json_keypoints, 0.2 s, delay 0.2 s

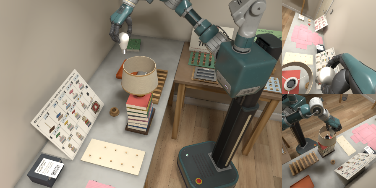R 559 -170 545, -1 1 -100, 89 46 -1, 48, tips 15 15 124, 24 78 125, 6 79 125, -10 43 56, -22 41 51. Base. Camera 690 728 1054, -16 -70 -69, -97 24 -1
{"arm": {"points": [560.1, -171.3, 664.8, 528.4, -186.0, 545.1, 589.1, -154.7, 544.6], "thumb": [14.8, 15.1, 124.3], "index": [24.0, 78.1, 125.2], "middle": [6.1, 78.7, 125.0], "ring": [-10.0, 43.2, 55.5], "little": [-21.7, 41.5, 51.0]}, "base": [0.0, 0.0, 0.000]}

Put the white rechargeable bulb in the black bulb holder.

{"arm": {"points": [502.9, -124.9, 652.8, 475.3, -130.0, 533.1, 527.7, -118.4, 532.5], "thumb": [16.1, 37.1, 120.3], "index": [22.7, 65.8, 123.2], "middle": [5.9, 67.2, 122.2], "ring": [-10.3, 42.6, 55.6], "little": [-21.3, 41.5, 51.0]}, "base": [0.0, -0.1, 0.000]}
